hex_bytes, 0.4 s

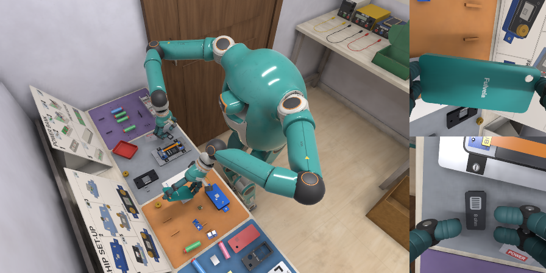R -184 977 818, 4 100 4, -65 6 -76, 30, tips 0 -24 129, 12 23 131, -12 23 131. L -92 878 443, -55 79 -28, -64 -61 -47, 120, tips 0 70 145, 12 -66 147, -12 -68 147. Base. Camera 1008, 0 78 63, 100 0 0

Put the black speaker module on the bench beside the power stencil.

8048017E78007FF7E4C6180081F8008007E37FF8007E07FA8008008008008008002BF800800800800800800800800800800800800
